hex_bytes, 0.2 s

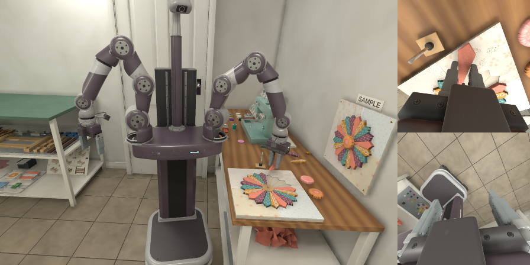R -473 448 854, 0 100 -1, -90 0 43, 94. L 379 508 863, 1 100 1, 71 0 -71, 24. Base. Camera 576, 1 38 92, 100 -3 0

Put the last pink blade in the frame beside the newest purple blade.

80080080080080080000060384884E7F780A4A1CE5800800800
